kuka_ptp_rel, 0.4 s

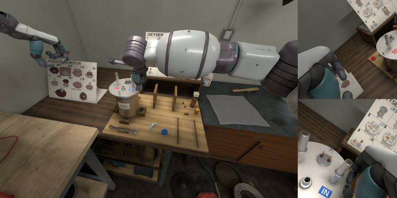R joints 124 15 -92 100 -122 86 -93, 737 161 229, 1 1 -100, 100 0 1, 6, tips 25 37 134, 27 71 135, 9 55 91. L joints 101 87 -49 109 89 -76 11, 633 515 369, 0 1 -100, -98 20 0, 16, tips 24 -33 133, 26 -83 135, 8 -55 93. Torso joints 416. Base. Head 11 40. Camera 227 16 578, 76 14 -64, 19 -98 0

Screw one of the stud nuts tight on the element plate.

R: GRIP(0.5)
R: SET_thumb({thumb_x -11.2, thumb_y 4.4, thumb_z -0.5})
R: SET_index({index_x 8.7, index_y -5.5, index_z -0.4})
L: PTP_REL {A1 -0.02, A2 0.03, A3 -0.01, A4 -0.03, A5 0.03, A6 0.05, A7 -0.05}
L: GRIP(15.4)
